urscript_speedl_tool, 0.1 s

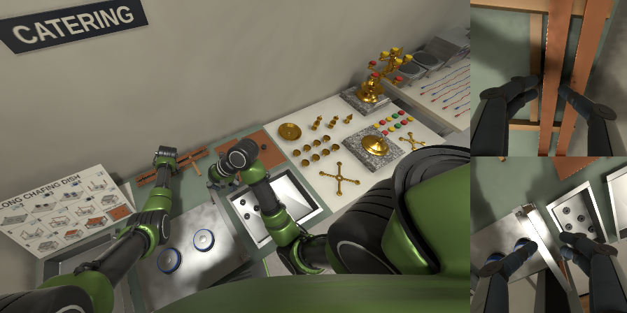R -41 662 276, 3 100 1, 99 -3 13, 31, tips 0 -25 145, 12 24 147, -12 24 146. L -332 902 497, 0 100 0, -51 0 86, 28, tips 0 22 145, 12 -23 147, -12 -23 147. Base. Camera 931, 0 85 53, 100 0 0

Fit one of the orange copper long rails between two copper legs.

speedl(in_tool([0.000, 0.000, 0.000, 0.00, 0.00, 0.00]), a=5) # right
rq_move(191) # right
set_thumb([0.000, 0.000, 0.000]) # right
set_index([0.000, 0.000, 0.000]) # right
set_middle([0.000, 0.000, 0.000]) # right
speedl(in_tool([0.000, 0.000, 0.000, 0.00, 0.00, 0.00]), a=5) # left
rq_move(193) # left
set_thumb([0.000, 0.000, 0.000]) # left
set_index([0.000, 0.000, 0.000]) # left
set_middle([0.000, 0.000, 0.000]) # left
set_base([0.000, 0.000, 0.00])
